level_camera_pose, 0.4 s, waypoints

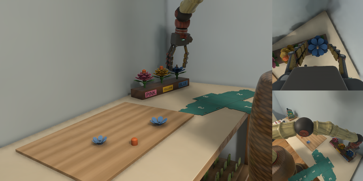R 214 232 1366, -9 98 18, 90 0 44, 86. Base. Camera 350, -1 26 97, 100 5 0
R553558591491598518590500544086 B500500500

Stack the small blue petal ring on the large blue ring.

R554556592491598518590500544085
